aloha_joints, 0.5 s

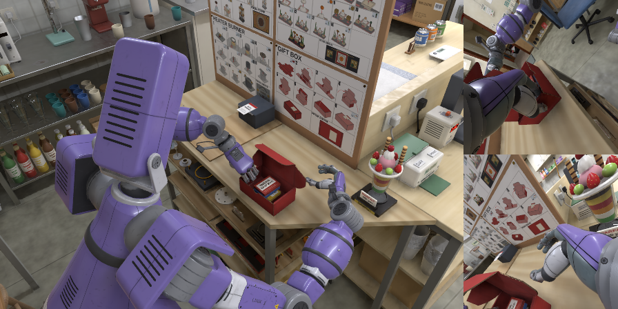R joints 60 23 -16 80 83 -51 26, 633 -74 961, 0 95 -31, 100 0 0, 50, tips 15 15 125, 24 80 125, 6 80 125, -10 40 66. L joints 95 54 -77 105 93 -51 -60, 509 125 892, 35 -1 -94, 10 99 3, 0, tips 16 -40 124, 22 -56 125, 5 -55 124, -13 -53 121. Torso joints 414. Base. Camera -83 -570 1800, 46 60 -66, 76 -65 -6
[1.653, 0.948, -1.351, 1.835, 1.619, -0.885, -1.039, 0.00, 0.016, -0.040, 0.124, 0.022, -0.056, 0.125, 0.005, -0.055, 0.124, -0.013, -0.053, 0.121, 1.051, 0.398, -0.283, 1.404, 1.451, -0.882, 0.449, 0.52, 0.015, 0.015, 0.125, 0.024, 0.080, 0.125, 0.006, 0.080, 0.125, -0.010, 0.040, 0.066, 0.414, 0.000, 0.000, 0.000]

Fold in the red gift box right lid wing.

[1.643, 0.938, -1.357, 1.815, 1.616, -0.880, -1.048, 0.00, 0.021, -0.077, 0.102, 0.019, -0.033, 0.114, 0.005, -0.044, 0.119, -0.012, -0.047, 0.119, 0.955, 0.441, -0.270, 1.554, 1.421, -0.866, 0.525, 0.52, 0.015, 0.014, 0.125, 0.024, 0.080, 0.125, 0.006, 0.080, 0.125, -0.010, 0.040, 0.066, 0.413, 0.000, 0.000, 0.000]
